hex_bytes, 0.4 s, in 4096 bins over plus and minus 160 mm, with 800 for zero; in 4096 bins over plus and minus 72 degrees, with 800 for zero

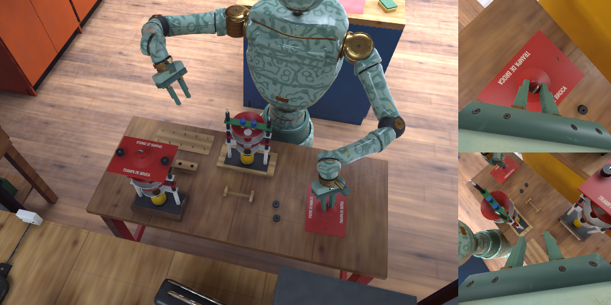R -194 971 909, 38 85 -37, -69 0 -72, 36. L 335 1266 623, 11 94 -33, -95 0 -33, 23. Base. Camera 1365, -2 82 57, 100 3 0

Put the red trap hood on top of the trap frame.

800800800800800800AB4833800786800800800E26800800800
